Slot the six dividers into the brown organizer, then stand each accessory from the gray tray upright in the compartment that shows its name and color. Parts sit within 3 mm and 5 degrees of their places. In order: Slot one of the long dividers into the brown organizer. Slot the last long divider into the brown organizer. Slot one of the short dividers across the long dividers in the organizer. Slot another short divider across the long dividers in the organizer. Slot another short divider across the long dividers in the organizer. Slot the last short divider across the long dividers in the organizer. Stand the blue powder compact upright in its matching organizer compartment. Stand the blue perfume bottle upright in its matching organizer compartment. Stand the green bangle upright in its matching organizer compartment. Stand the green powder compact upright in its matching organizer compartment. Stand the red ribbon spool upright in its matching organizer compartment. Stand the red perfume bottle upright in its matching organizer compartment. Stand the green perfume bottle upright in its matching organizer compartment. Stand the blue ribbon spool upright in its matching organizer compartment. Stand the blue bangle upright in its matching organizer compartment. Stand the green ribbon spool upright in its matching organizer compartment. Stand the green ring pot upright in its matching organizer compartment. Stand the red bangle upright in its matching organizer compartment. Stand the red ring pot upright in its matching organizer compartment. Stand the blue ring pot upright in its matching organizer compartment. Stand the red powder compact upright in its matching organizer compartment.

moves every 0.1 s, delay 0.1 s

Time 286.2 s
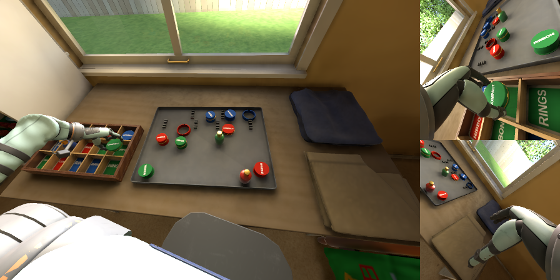C556 R601555253500600499492501600081t513490603i518589604m503590605e597519158 L392622326500600500423500437036t512495604i513430605m505462552e365568242

L501498499
hold
hold
hold
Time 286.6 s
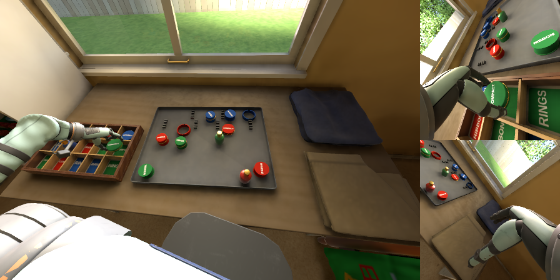C556 R601555253500600499492501600081t513490603i518589604m503590605e597519158 L392622326500600500423500437036t513495605i513430605m505462552e365568242

L500503499
L501507499
L501511499
L500513499
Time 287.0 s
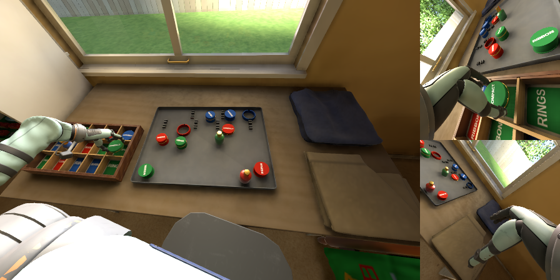C556 R601555253500600499492500600081t513490603i518589604m503590605e597519158 L392626326500600500423500437036t513495605i513430605m505462552e366570242

L500513499
L500513499
L501510499
L501506499
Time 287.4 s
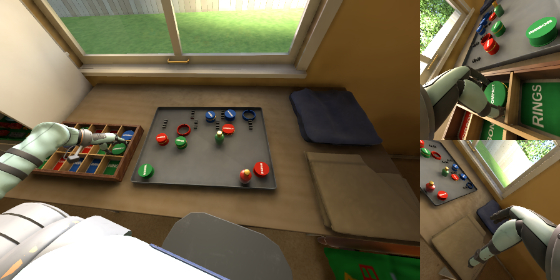C556 R601555253500600499492500600081t513490603i518589604m503590605e597519158 L392632326500600500423500436036t513495605i513430605m505462552e366573243

L500503499
L500501500t500490500i501509500
Lt500497500i500503500
L500498499t500501500i500499500
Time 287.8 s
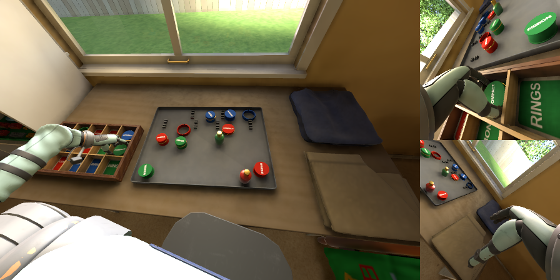C556 R601555253500600499492500600081t513490603i518589604m503590605e597519158 L392633326500600500423500437038t513496605i513429605m505462552e367575243

Lt500501500i500499500
Lt500502500i500498500
Lt500502500i500498500
Lt500504500i500494500m500500502
Lt500503500m500501505
Lt500501500m500502506
Lm500501506
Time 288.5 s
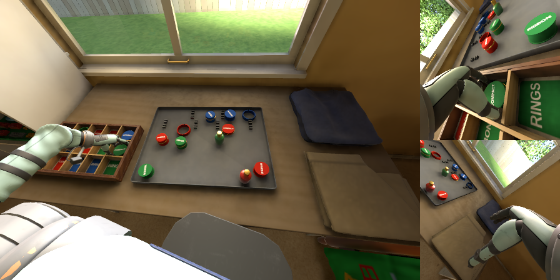C556 R601555253500600499492501600081t513490603i518589604m503590605e597519158 L392633326500600500423500437045t513500605i513422605m505464557e367575243

Lm500500505
hold
Lm500499502
hold
Lm500500501
